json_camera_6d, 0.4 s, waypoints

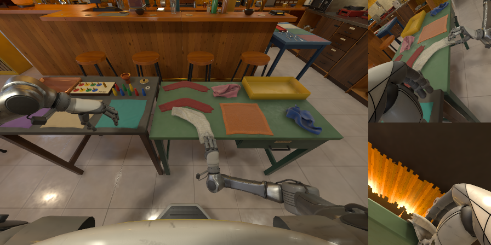R 129 105 720, -9 -69 72, -1 -72 -69, 22, tips 15 32 134, 25 70 135, 7 70 136, -12 68 131. L -342 13 530, 0 64 77, -87 38 -32, 69, tips 12 -8 134, 25 -94 135, 7 -93 135, -11 -94 131. Base. Head 0 50. Camera 1414, 0 -64 -77
{"right": {"position": [0.129, 0.105, 0.720], "rotation": [-0.996, 0.068, -0.058, -0.009, -0.724, -0.689], "gripper": 0.022, "thumb": [0.015, 0.032, 0.134], "index": [0.025, 0.070, 0.135], "middle": [0.007, 0.070, 0.136], "ring": [-0.012, 0.068, 0.131]}, "left": {"position": [-0.342, 0.013, 0.530], "rotation": [0.497, 0.668, -0.554, -0.868, 0.381, -0.320], "gripper": 0.069, "thumb": [0.012, -0.008, 0.134], "index": [0.025, -0.094, 0.135], "middle": [0.007, -0.093, 0.135], "ring": [-0.011, -0.094, 0.131]}, "base": [0.000, 0.000, 0.000], "head": [-0.002, 0.871]}

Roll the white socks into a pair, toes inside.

{"right": {"position": [0.128, 0.102, 0.715], "rotation": [-0.996, 0.068, -0.057, -0.010, -0.725, -0.689], "gripper": 0.007, "thumb": [0.017, 0.038, 0.134], "index": [0.025, 0.062, 0.135], "middle": [0.007, 0.062, 0.136], "ring": [-0.012, 0.061, 0.131]}, "left": {"position": [-0.342, 0.013, 0.529], "rotation": [0.497, 0.668, -0.554, -0.868, 0.381, -0.320], "gripper": 0.069, "thumb": [0.011, -0.008, 0.134], "index": [0.025, -0.094, 0.135], "middle": [0.007, -0.093, 0.135], "ring": [-0.011, -0.095, 0.131]}, "base": [0.000, 0.000, 0.000], "head": [-0.001, 0.871]}
